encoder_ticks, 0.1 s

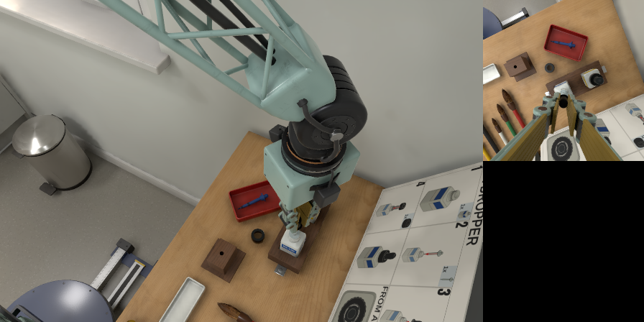R joints -41 49 92 0 39 74, 674 558 1027, 0 0 -100, 54 84 0, 16. Torso joints 285. Camera 749 260 1689, -31 46 -83, 87 50 -4
1583,2608,3092,2050,2492,2885,16,285

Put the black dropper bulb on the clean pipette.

1583,2613,3092,2049,2487,2886,9,285
